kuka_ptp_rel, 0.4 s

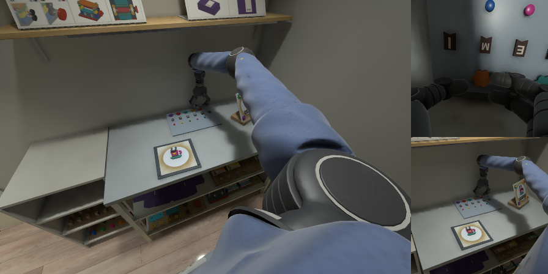R joints 93 43 -120 40 -71 22 19, 930 -717 834, 3 -1 -100, 32 95 0, 31, tips 0 -28 159, 15 26 160, -15 26 160. Torso joints 677. Camera 120 -63 1497, 54 -48 -69, -66 -75 0

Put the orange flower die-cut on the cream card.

PTP_REL {A1 0.07, A2 0.39, A3 0.51, A4 0.79, A5 0.10, A6 -0.87, A7 1.44}
GRIP(35.4)
